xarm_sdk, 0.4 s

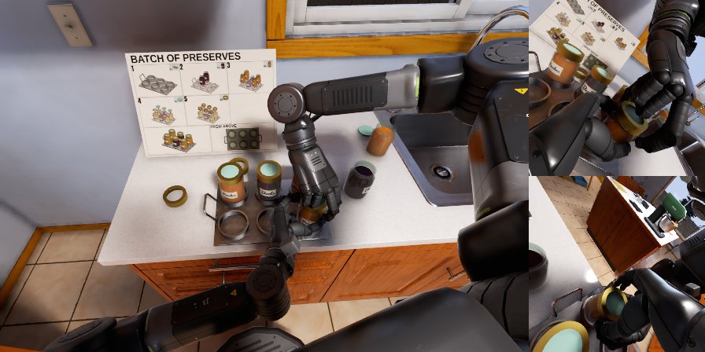R 323 -245 111, -1 0 -100, -98 -20 1, 75, tips 15 2 125, 23 91 125, 6 92 125, -10 40 66, -22 39 59. L 322 -239 69, 23 -93 -27, -97 -24 0, 59, tips 15 -10 124, 23 -84 125, 7 -84 125, -10 -43 56, -22 -42 51. Base. Head -20 50. Camera 64 -29 566, 61 -22 -76, -34 -94 0
right.set_servo_cartesian([322.9, -244.8, 110.6, 179.7, 0.3, -78.2])
right.set_gripper_position(662)
right.move_thumb(15.0, 1.7, 124.5)
right.move_index(23.5, 91.4, 125.4)
right.move_middle(5.8, 91.6, 125.3)
right.move_ring(-10.0, 40.1, 65.8)
right.move_little(-21.6, 39.4, 59.3)
left.set_servo_cartesian([322.5, -238.9, 69.0, -179.4, -74.1, -77.0])
left.set_gripper_position(524)
left.move_thumb(14.9, -10.0, 124.2)
left.move_index(23.3, -84.3, 125.3)
left.move_middle(6.5, -84.0, 125.3)
left.move_ring(-10.0, -43.2, 56.0)
left.move_little(-21.9, -41.8, 50.7)
base.move(0.0, 0.0, 0.0)
head.move(-20.1, 49.7)

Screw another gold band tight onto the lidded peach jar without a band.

right.set_servo_cartesian([322.7, -244.8, 110.5, 179.7, 0.3, -34.6])
right.set_gripper_position(664)
right.move_thumb(14.9, 2.1, 124.5)
right.move_index(23.5, 91.6, 125.4)
right.move_middle(5.8, 91.7, 125.3)
right.move_ring(-10.1, 40.1, 65.5)
right.move_little(-21.0, 39.5, 58.5)
left.set_servo_cartesian([322.4, -238.9, 69.1, -179.3, -74.0, -77.0])
left.set_gripper_position(391)
left.move_thumb(18.5, -45.4, 116.3)
left.move_index(21.6, -63.7, 122.5)
left.move_middle(5.8, -67.1, 121.4)
left.move_ring(-10.2, -42.6, 55.7)
left.move_little(-21.5, -41.8, 50.7)
base.move(0.1, 0.1, 0.0)
